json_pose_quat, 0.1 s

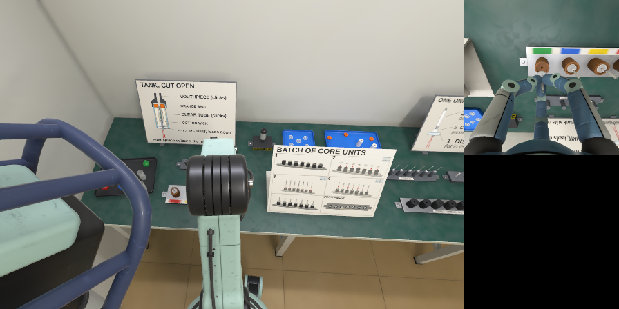R 384 38 104, -1 0 -100, 49 87 -1, 0, tips 0 -7 146, 8 4 146, -7 4 146. Base. Camera -38 -29 996, 54 4 -84, 6 -100 -2
{"arm": {"position": [0.384, 0.038, 0.104], "rotation": [0.005, -0.255, -0.967, 0.003], "gripper": 0.000, "thumb": [0.000, -0.007, 0.146], "index": [0.008, 0.004, 0.146], "middle": [-0.007, 0.004, 0.146]}, "base": [0.000, 0.000, 0.000]}

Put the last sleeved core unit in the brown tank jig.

{"arm": {"position": [0.384, 0.037, 0.102], "rotation": [0.000, -0.254, -0.967, -0.006], "thumb": [0.000, -0.003, 0.144], "index": [0.003, 0.002, 0.143], "middle": [-0.002, 0.001, 0.144]}}
